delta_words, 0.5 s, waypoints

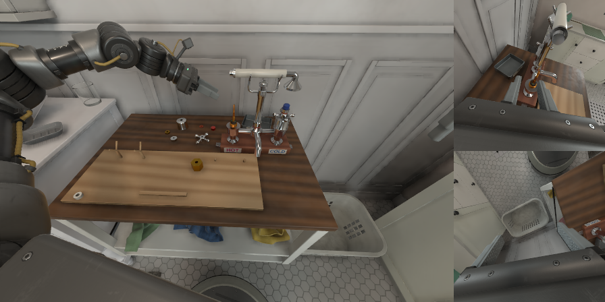R 462 188 225, 0 100 0, -96 0 28, 110. L -42 235 526, 84 54 10, 11 0 -99, 33. Base. Head 16 44. Camera 459, 0 70 72, 100 0 0

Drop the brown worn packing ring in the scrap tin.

R right 0 L right 65 down 41 near 19 ccw 1 B500500500
